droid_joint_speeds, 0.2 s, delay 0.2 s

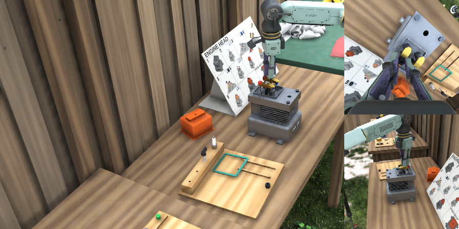R joints 54 114 -73 105 -62 99 -2, 664 37 239, 0 0 -100, -86 52 0, 14. Torso joints 618. Base. Camera -441 1065 1088, 73 -39 -56, -53 -84 -11

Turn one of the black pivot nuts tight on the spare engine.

[0.02, 0.03, -0.01, -0.01, 0.02, -0.01, 2.10, 1.00, -0.004, 0.000, 0.000, 0.00]
